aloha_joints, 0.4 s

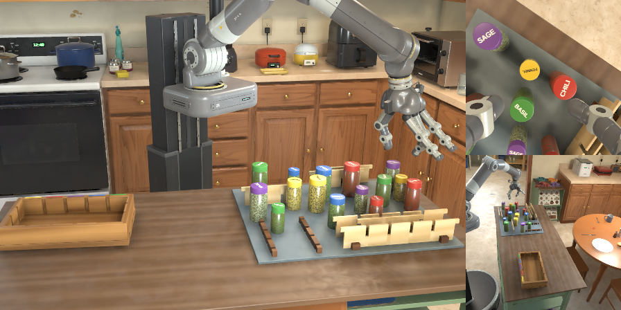R joints -3 45 10 76 -15 63 -4, 733 156 186, 8 17 -98, 99 -8 7, 66, tips 0 -54 176, 30 123 158, 0 36 178, -30 123 158. Torso joints 886. Base. Camera 1414 -1100 660, -69 63 -35, 67 74 0
[-0.057, 0.780, 0.175, 1.322, -0.254, 1.092, -0.073, 0.44, 0.000, -0.054, 0.176, 0.030, 0.123, 0.158, 0.000, 0.036, 0.178, -0.030, 0.123, 0.158, 0.886, 0.000, 0.000, 0.000]

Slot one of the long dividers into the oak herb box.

[-0.054, 0.982, 0.052, 1.032, -0.175, 1.066, 0.238, 0.25, 0.000, -0.036, 0.176, 0.030, 0.125, 0.157, 0.000, 0.024, 0.178, -0.030, 0.125, 0.157, 0.886, 0.000, 0.000, 0.000]
